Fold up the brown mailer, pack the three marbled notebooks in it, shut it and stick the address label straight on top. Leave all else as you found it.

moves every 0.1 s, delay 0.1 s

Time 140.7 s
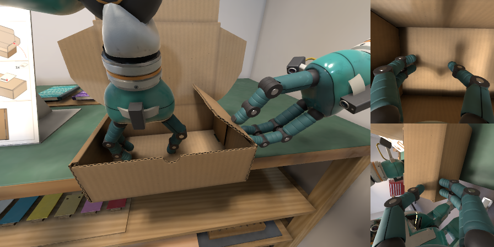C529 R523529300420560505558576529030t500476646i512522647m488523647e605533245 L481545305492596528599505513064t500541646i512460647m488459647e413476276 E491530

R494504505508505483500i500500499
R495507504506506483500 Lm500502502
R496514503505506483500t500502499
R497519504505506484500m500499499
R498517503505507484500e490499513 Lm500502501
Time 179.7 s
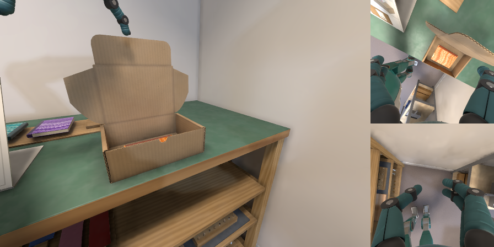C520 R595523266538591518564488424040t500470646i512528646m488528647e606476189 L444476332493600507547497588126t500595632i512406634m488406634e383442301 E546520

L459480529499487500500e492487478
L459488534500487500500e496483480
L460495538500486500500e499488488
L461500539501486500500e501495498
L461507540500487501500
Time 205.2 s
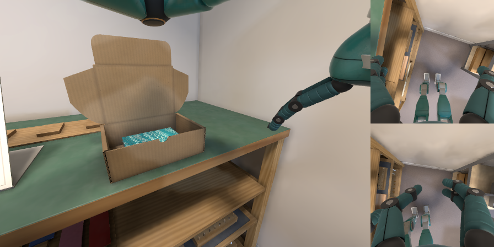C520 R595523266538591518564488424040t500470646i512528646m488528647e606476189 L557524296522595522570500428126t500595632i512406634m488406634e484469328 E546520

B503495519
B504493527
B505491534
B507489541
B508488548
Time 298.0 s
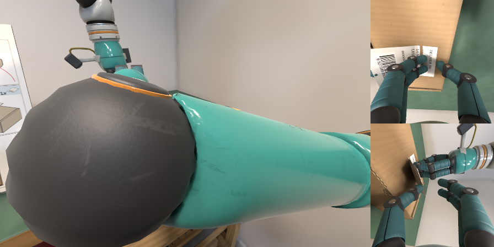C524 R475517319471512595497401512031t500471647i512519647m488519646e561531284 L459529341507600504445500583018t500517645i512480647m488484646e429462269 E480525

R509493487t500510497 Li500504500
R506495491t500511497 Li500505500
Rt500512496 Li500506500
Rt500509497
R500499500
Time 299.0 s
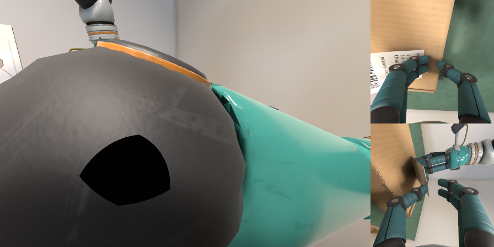C524 R477516316471512595497401512019t500482644i512519647m488519646e561532283 L458529342507600504444500583016t500517645i512485647m488484646e429462269 E480525

R498501503t500496501 L495474493501502500500i500498501
R497504505500501500500t500497501 L489470484500505500500i500500499e476476489
R497506506t500497501 L490481485500505500500
R497506506500501500500 L496493494
R498504505
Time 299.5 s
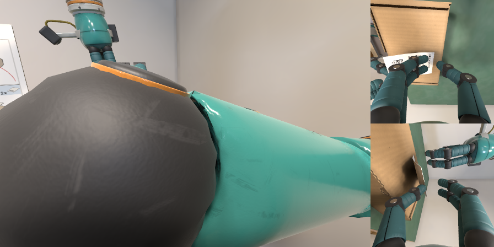C524 R476518319473512595497401512024t500478646i512519647m488519646e561532283 L455519337507600505449499586016t500517645i512484647m488484646e421454266 E480525

hold
hold
hold
R500501500
hold
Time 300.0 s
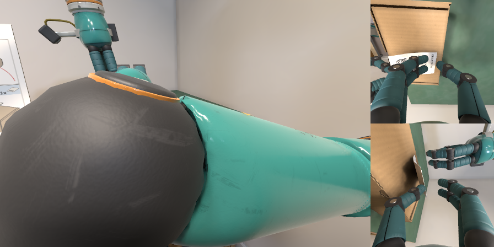C524 R475518319473512595497401512024t500477646i512519647m488519646e561532283 L455519337507600505449499586016t500517645i512484646m488484646e421454266 E480525

Rt500501500
R500501500
hold
R500501500
hold
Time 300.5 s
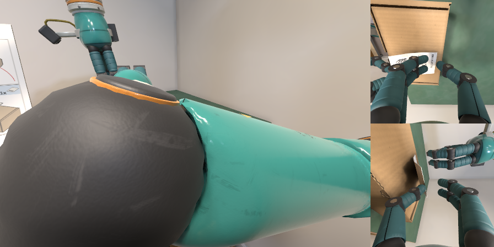C524 R475518319473512595497401512024t500478646i512519647m488519646e561532283 L455519337507600505449499586016t500517645i512484646m488484646e421454266 E480525

hold
R501502501500499500500
R502503501500498500500 L501501500
R503503501500497500500 L511508501
R503503501500496500500 L522517502
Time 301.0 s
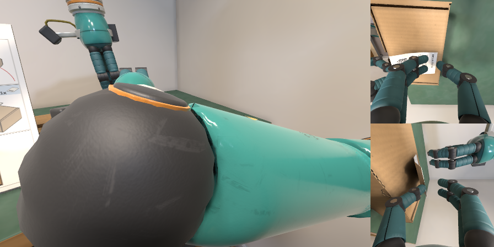C524 R476519320470512594496401511024t500478646i512519647m488519646e563532283 L458521337507600505449500586016t500517645i512484646m488484646e422454266 E480525

R502503501 L522520501
Re503497503 L513516500
Rt500500499 L504512499
L501510498
L501510498
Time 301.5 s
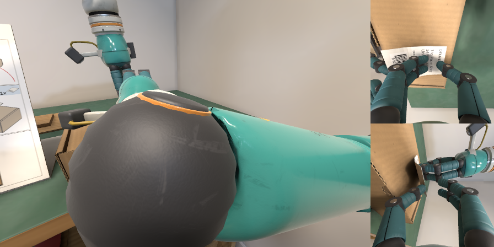C524 R477520320468512594496401511023t500478645i512519647m488519646e565531284 L463529337507600505449500586016t500517645i512484646m488484646e426459268 E480525

L501508499
L500505500
Li500498501
hold
Rt500500501
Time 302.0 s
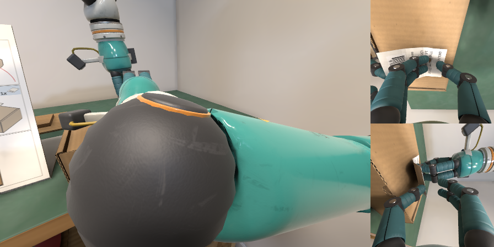C524 R477520320468512594496401511024t500478645i512519647m488519646e565531284 L463530337507600505449499586014t500516645i512486646m488484646e425460268 E480525

Lt500501501i500497501
Rt500501501 Lt500502501
hold
Li500496502
R500499501
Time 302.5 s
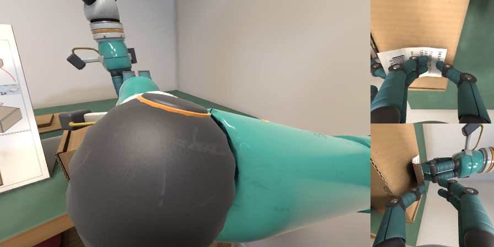C524 R477520320468512594496401511023t500479646i512519647m488519646e565531284 L463530337507600505449499586014t500516645i512485646m488484646e425460268 E480525

R500498501
Rt500500499 Lt500503501i500495502
R500499501
hold
Li500494502
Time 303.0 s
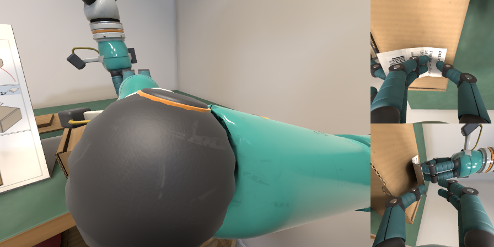C524 R476519320468512594496401511024t500478645i512519647m488519646e565531284 L463530337507600505449499586014t500516645i512486646m488484646e425460268 E480525

R501500501499500503500
R502500501496501509500 Lt500503502
R503500501495502515500 Li500493503
R504501501494503517500
R504501501494503518500e504508490 Lt500504501
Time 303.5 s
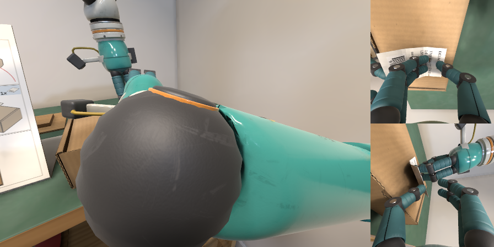C524 R477520320468512594515403518024t500478645i512519647m488519646e566534280 L463530337507600505449499586014t500516646i512485646m488484646e425460268 E480525

R504501501494502518500 Lt500504501i500492502
R504502502494502517500
R504502501494503517500 Lt500504501
R504502501494503518500t500502500
R504502502494503518500e504508489 Li500491503
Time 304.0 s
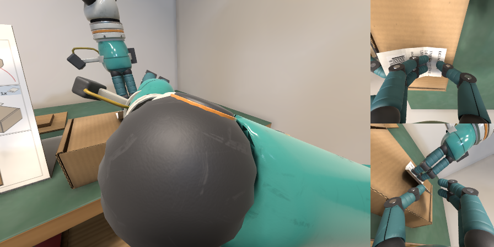C524 R479521321468512594549418528025t500477646i512519647m488519646e568539274 L463530337507600505449499586015t500517645i512485646m488484646e426460268 E480525

R504503502494502517500e504507490
R504503501494502517500t500503499e503507488
R504503501494503517500t500504499e502508487 Li500490503
R504503501494503518500e501507487 Lt500504502
R502504500494502518500t500504499
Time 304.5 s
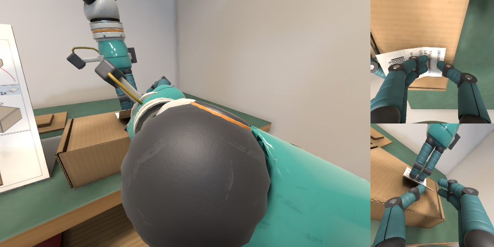C524 R481522321468513594572439533024t500477646i512519647m488519646e569543267 L463529337507600505449499586017t500518646i512484647m488484646e425460268 E480525

R502503500494502517500
R502502501495502514500 Lt500503501
R501501500498502508500
R500501500t500501500
R500501500500500500500
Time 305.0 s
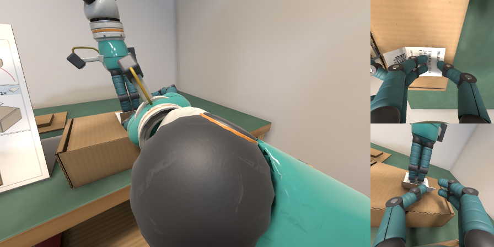C524 R482523321468512594584457534021t500481645i512519647m488519646e569546262 L463529337507600505449499586018t500518646i512482647m488484646e425460268 E480525

Rt500499500 Li500493502
Li500494502
R500500500 Lt500502500
R501500497
R503499495 Li500495501
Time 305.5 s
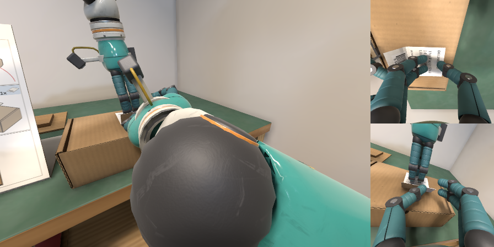C524 R482523320468512594583457534022t500480645i512519647m488519646e569546262 L463529337507600505449499586018t500518646i512482647m488484646e425460268 E480525

R504499494
R504499495e504500500 Li500496501
R503500495 Lt500499500i500500501m500501500
R502500495 Lt500494498i500505499m500504499
R501500497 Lt500490497i500508498m500506498
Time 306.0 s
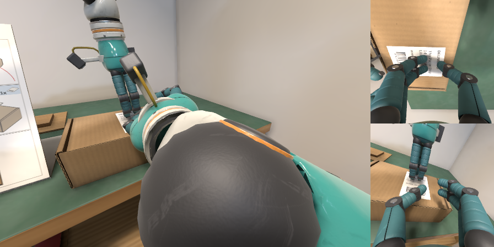C524 R484523317468512594583456534022t500480645i512519647m488519646e571546261 L463529337507600505449499586016t500517645i512483647m488485646e425460268 E480525

Lt500491497i500508497m500506498
Lt500504502i500499501m500497501
hold
R505495503t500492500i500508500m500508500 L499499500t500509503i500494503
R518481512501499498500t500484500i500516500m500516500 L500493500t500508503
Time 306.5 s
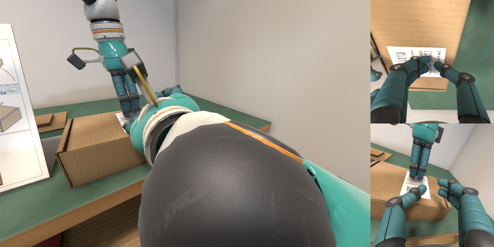C524 R485522317468512594583456534025t500478645i512520647m488520646e571546261 L463530337507600505449499586011t500514645i512486646m488485646e425460268 E480525

R529471521502499494500t500478500i500523500m500523500e523484524 L497492500t500507502i500495502e499493498
R532470528504499488500 L492501497t500501500i500499500e494496497
R530474531506498483500i500510500 L490511495t500498499i500501499e490503497
R527478532506498482500m500504500 L492510497e493504499
R525480532506498482500 L497505499
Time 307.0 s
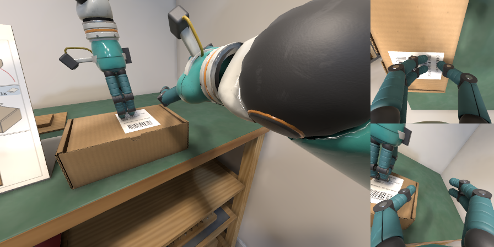C524 R500507332468512594570436532069t500457645i512542647m488542646e586534276 L460530336507600505449499586017t500517645i512483647m488484646e422459267 E480525

R525481533506498482500 Li500501500
R524483535506498482500 L503502502
R523484535506497482500e532460517 L513496508
R519487530505498485500e527464512 L521494512i500502500
R512492517503499492500e514480505 L517501510i500501500
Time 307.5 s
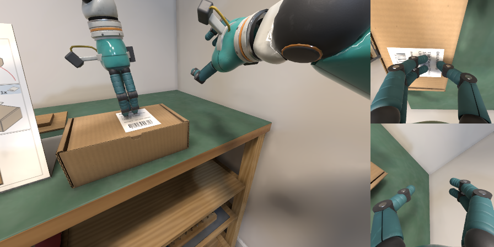C524 R513498350468512594543414526069t500456645i512543647m488543646e602515285 L466528339507600505449499586016t500517645i512484647m488484646e428459269 E480525

L509508505
L503509501
hold
hold
L503502497
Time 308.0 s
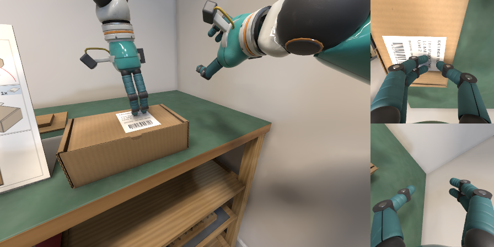C524 R514497351468512594543413526069t500456645i512543647m488543646e603513286 L467530340507600505449499586015t500517645i512484646m488484646e432461270 E480525

L508496487t500501501
L514493476i500499500
L517493470
L517500471e488488494
L511509482e495496498
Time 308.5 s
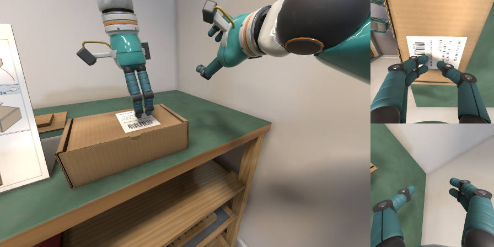C524 R514497351468512594543413526069t500456645i512543647m488543646e603513286 L474528328507600506449499586016t500518646i512484646m488484646e425455267 E480525

L504512493
L500509498
hold
hold
L496502496
L485496490
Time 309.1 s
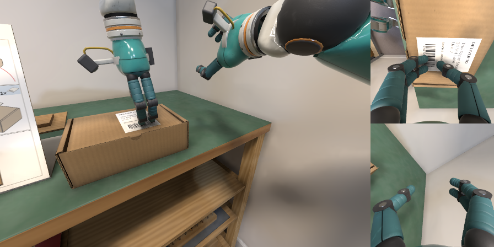C524 R513498351468512594543413526069t500456645i512543647m488543646e603513285 L475530326507600506449499586016t500517645i512484646m488484646e423455267 E480525

L478495487
L483501491
L492509495
hold
L499505499
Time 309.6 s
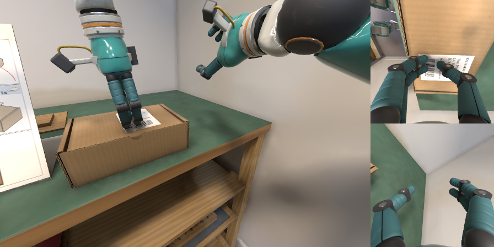C524 R514497351468512594543413526069t500456645i512543647m488543646e603513286 L468530322508600506449499586016t500517645i512484646m488484646e416454264 E480525

hold
L499500498
L497488497500500498500e495491496
L495475497501499496500
L493468497503499495500
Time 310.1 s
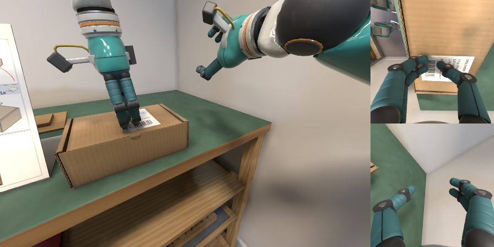C524 R513498351468512594543413526069t500456645i512543647m488543646e603513285 L467527321509599506449499586016t500518646i512484646m488484646e414451262 E480525

L494475496503500495500
L496486498
hold
hold
hold
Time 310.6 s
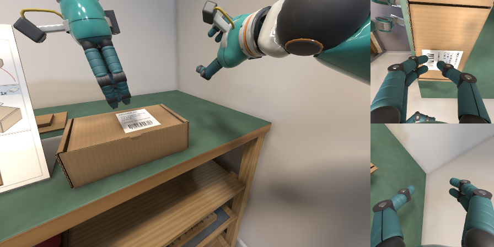C524 R513498351468512594543413526069t500456645i512543647m488543646e603513285 L465518320514599509449499586016t500518646i512484646m488484646e409448259 E480525

hold
hold
R500501500
hold
R499501499
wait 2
L498505516501500504500
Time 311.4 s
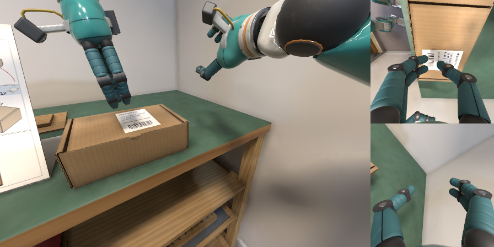C524 R513498350468512594543413526069t500456645i512543647m488543646e603514285 L465518320514599509449500586016t500518646i512484646m488484646e409448259 E480525

L496510533502500509500
R501501501 L495512540503499512500e538506520
L494512539504499512500e539507518
L494514532503499510500
L494517523502500506500
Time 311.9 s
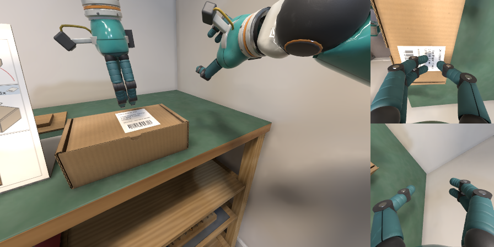C524 R513498350468512594543413526069t500456645i512543647m488543646e603514285 L463523337498599513449488585016t500518646i512484646m488484646e427453267 E480525

L496518513502500503500
L498515506
L499508501
L499504500
Li500499501
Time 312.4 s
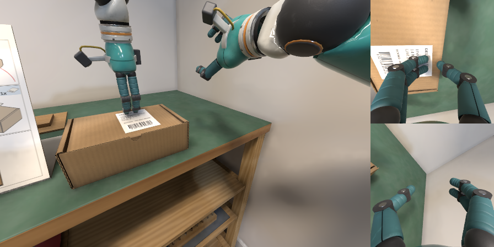C524 R513498350468512594543413526069t500456645i512543647m488543646e603514285 L461529342494599515449484585016t500518646i512485646m488485646e430458269 E480525

L499501500
L499490500
L499479501i500498502m500498501
L500480500500500500500i500499501m500499501
hold
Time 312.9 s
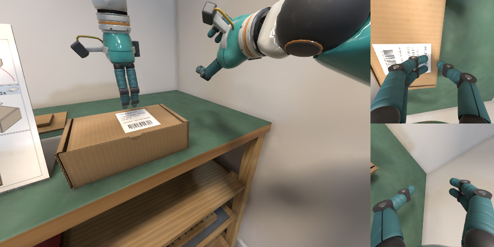C524 R513498350468512594543413526069t500456645i512543647m488543646e603514285 L461523342494599515449484585017t500518646i512483647m488484647e430455269 E480525

hold
Li500501499m500501499
L499498498500500499500t500503499i500497499m500497499
L498486488498500493500t500511500i500489500m500488500
L496473476496501486500t500519500i500480500m500480500e465483485
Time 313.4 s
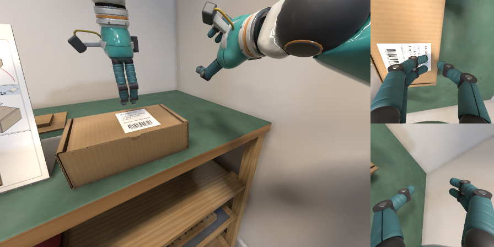C524 R513498350468512594543413526069t500456645i512543647m488543646e603514285 L461521340498599513449487585024t500521646i512480647m488480647e426453267 E480525

L493466468497501486500t500523500i500477500m500477500
L493464464497501489500
L492465462498501493500
L491466461
L490467460499500499500e473477472
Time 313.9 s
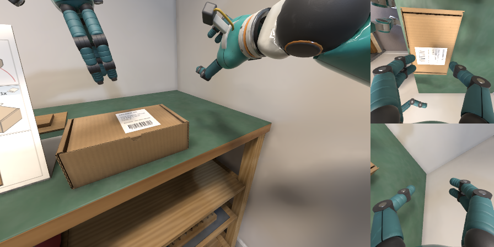C524 R513498350468512594543413526069t500456645i512543647m488543646e603514285 L457503321514598510449498586069t500544646i512458647m488458647e405442254 E480525

L490469459e477477471
L489472457e477480469
L489475456e477484468
L488479455e477488467
L489482456e479491467
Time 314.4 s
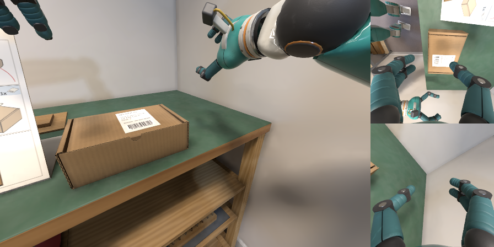C524 R513498350468512594543413526069t500456645i512543647m488543646e603513285 L451487296515598510449499586069t500544646i512457647m488458646e392432237 E480525

L493489472e489493479
L498496490e497496492
Le500501501
hold
hold
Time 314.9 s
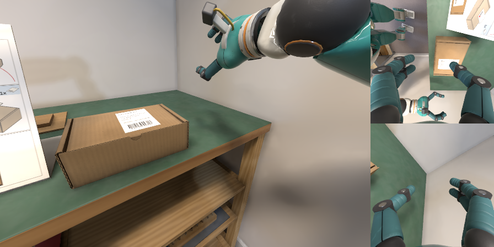C524 R513498350468512594543413526069t500456645i512543647m488543646e603514285 L450486291515598509449500586069t500544646i512457647m488458646e389431231 E480525

hold
hold
L500500500
hold
hold
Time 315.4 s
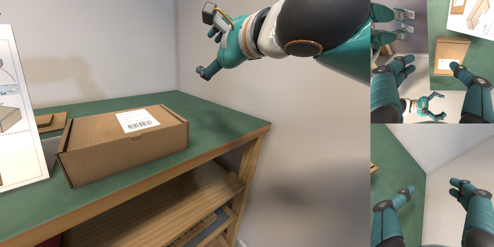C524 R513498350468512594543413526069t500456645i512543647m488543646e603514285 L450486291515598509449500586069t500544646i512457647m488458646e389431231 E480525

hold
hold
hold
hold
hold
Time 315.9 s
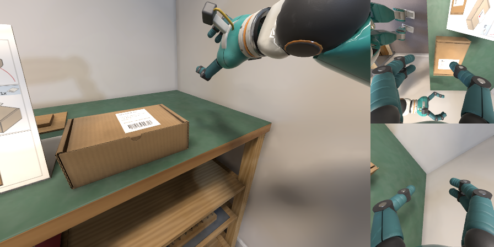C524 R513498350468512594543413526069t500456645i512543647m488543646e603514285 L450486291515598509449500586069t500544646i512457647m488458646e389431231 E480525

done
